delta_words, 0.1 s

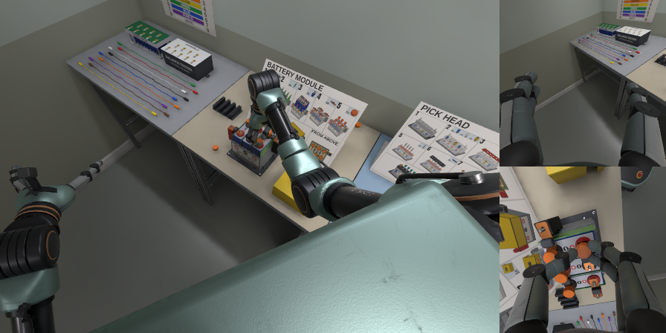R 39 637 499, 0 100 0, -76 0 -66, 14, tips 0 -16 145, 12 15 147, -12 15 146. L -445 452 262, -40 37 84, 91 25 32, 126, tips 0 75 145, 12 -74 147, -12 -74 147. Base. Camera 801, 0 86 51, 100 0 0

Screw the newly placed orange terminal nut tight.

R down 1 near 1 cw 30 close 14t500508497i500494497m500494498 L right 0 B500500500
